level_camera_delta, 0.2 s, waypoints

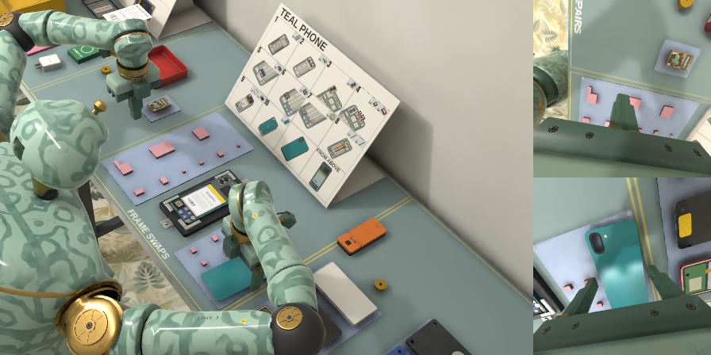R 63 1119 768, 0 100 0, 55 0 -83, 87. L -199 1042 1129, 0 100 0, 79 0 62, 0. Base. Camera 1145, 7 74 67, 99 -10 0

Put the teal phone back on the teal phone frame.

R500505500500499500501 L500500500500500500500 B500500500
